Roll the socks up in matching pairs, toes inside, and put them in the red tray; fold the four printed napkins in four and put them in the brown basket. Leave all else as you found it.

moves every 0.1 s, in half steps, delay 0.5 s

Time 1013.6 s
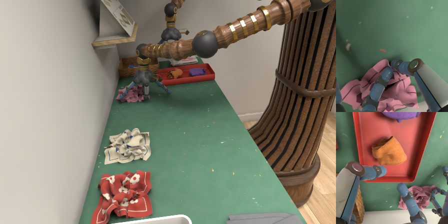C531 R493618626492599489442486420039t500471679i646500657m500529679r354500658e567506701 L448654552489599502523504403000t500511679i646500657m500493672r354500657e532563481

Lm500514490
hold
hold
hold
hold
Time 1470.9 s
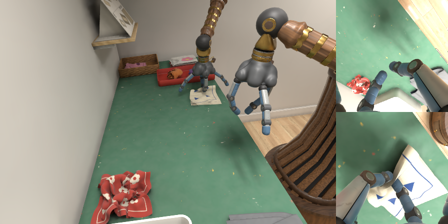C531 R537650554499600505508505400000t500490679i640500661m501509676r360500660e588520620 L555605415483598499598517508015t500505676i639500661m500471679r360500660e652572367

R502476498496500500500
R502484498
R502494500
hold
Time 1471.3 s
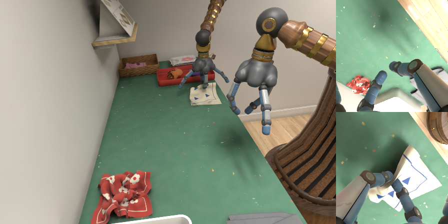C531 R537644553500600502508502400000t500490679i640500661m501509676r360500660e589516623 L555605415483598499598517508015t500505676i639500661m500471679r360500660e652572367

hold
R502508500502500500500
R502518498504500500500
R504522496504500500500
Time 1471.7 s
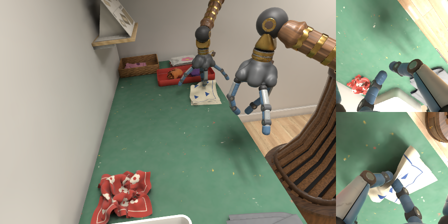C531 R537641553500600500508500400000t500490679i640500661m501509676r360500660e590515624 L555605415483598499598517508015t500505676i639500661m500471679r360500660e652572367

R504522496506500502500
R502522498506500502500
R502522498506500502500e486510477
R502522498506500502500
R502522498506500502500
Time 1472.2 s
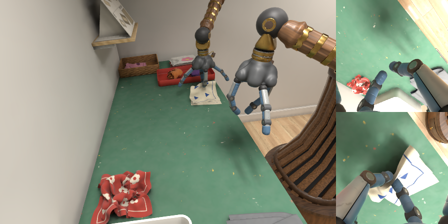C531 R537644553500600502508502400000t500490679i640500661m501509676r360500660e589517622 L555605416483598499598517508015t500505676i639500661m500471679r360500660e652572367

R502522498506500502500
R504520496
R502512498502500500500
hold
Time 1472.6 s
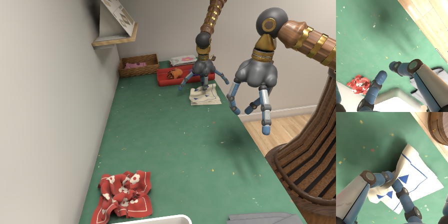C531 R537649552499600507508507401000t500490679i640500661m501509676r360500660e586520618 L555605415483598499598517508015t500505676i639500661m500471679r360500660e652572367

hold
R502498502
hold
hold
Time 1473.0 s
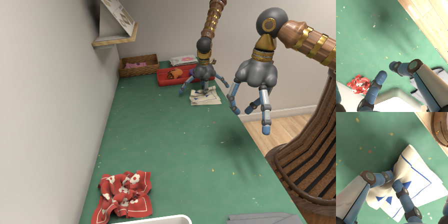C531 R537654552499600510508510401000t500490679i640500661m501509676r360500660e585522615 L555605415483598499598517508015t500505676i639500661m500471679r360500660e652572367

Rt500501498m499500500
Rt500490500m499506503
hold
Rt500489500
Rt500489499
Rt500489499
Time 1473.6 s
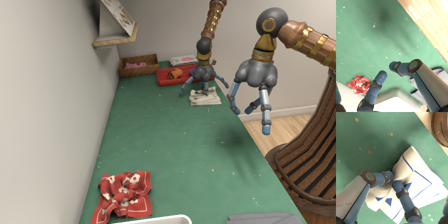C531 R537654552499599510508510401000t500489679i640500661m500509676r360500660e585522615 L555605415483598499598517508015t500505676i639500661m500471679r360500660e652572367

Rt500487499
Rt500484501
Rt500487501
Rt500492501
